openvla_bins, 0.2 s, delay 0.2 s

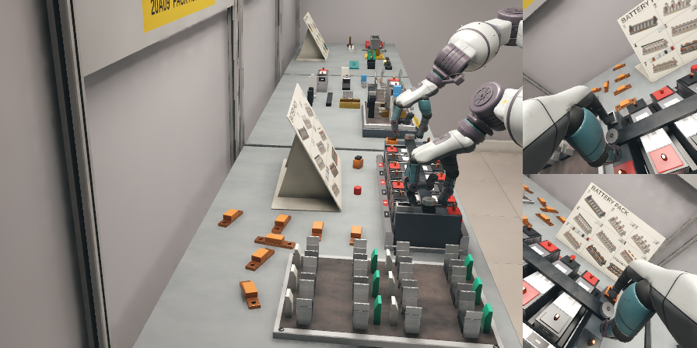R 459 -128 1881, 0 93 36, -100 -1 3, 31, tips 18 22 153, 22 92 155, 9 55 93. L 384 52 1397, -1 94 35, 100 2 -3, 30, tips 22 -23 153, 22 -92 154, 8 -54 93. Base. Camera 660, 0 -94 -35

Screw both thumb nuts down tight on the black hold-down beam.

128 129 128 128 103 119 48 128 128 128 129 126 128 128 128 128 128 129 128 127 103 120 48 128 126 128 128 130 128 128 128 128 128 128 128
